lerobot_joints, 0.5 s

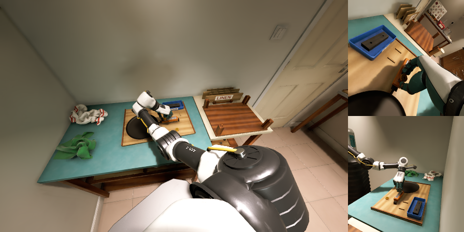R joints 42 1 51 -34 -105 107, 532 -347 876, 0 0 -100, -39 -92 0, 28, tips 14 26 124, 24 68 125, 6 68 124, -10 43 56, -22 42 51. Torso joints 391. Base. Head -38 47. Camera 63 -53 1493, 53 -42 -74, -62 -79 1
{"j1.pos": 42.3, "j2.pos": 1.2, "j3.pos": 50.9, "j4.pos": -34.3, "j5.pos": -105.0, "j6.pos": 106.5, "grip.pos": 29, "thumb_x.pos": 14.4, "thumb_y.pos": 25.6, "thumb_z.pos": 124.3, "index_x.pos": 23.7, "index_y.pos": 68.4, "index_z.pos": 125.1, "middle_x.pos": 6.3, "middle_y.pos": 68.0, "middle_z.pos": 123.7, "ring_x.pos": -10.2, "ring_y.pos": 42.8, "ring_z.pos": 55.9, "little_x.pos": -22.0, "little_y.pos": 42.0, "little_z.pos": 50.8, "t1.pos": 391.5, "forward.pos": 0.0, "left.pos": 0.0, "turn_left.pos": 0.0, "pan.pos": -38.2, "tilt.pos": 46.8}

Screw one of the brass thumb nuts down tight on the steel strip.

{"j1.pos": 23.1, "j2.pos": 5.1, "j3.pos": 83.9, "j4.pos": -23.6, "j5.pos": -82.6, "j6.pos": 50.0, "grip.pos": 33, "thumb_x.pos": 14.9, "thumb_y.pos": 23.4, "thumb_z.pos": 124.3, "index_x.pos": 23.7, "index_y.pos": 69.6, "index_z.pos": 125.1, "middle_x.pos": 6.3, "middle_y.pos": 68.9, "middle_z.pos": 124.7, "ring_x.pos": -10.1, "ring_y.pos": 41.0, "ring_z.pos": 63.7, "little_x.pos": -21.6, "little_y.pos": 39.9, "little_z.pos": 56.7, "t1.pos": 391.5, "forward.pos": 0.0, "left.pos": 0.1, "turn_left.pos": 0.0, "pan.pos": -38.1, "tilt.pos": 46.8}
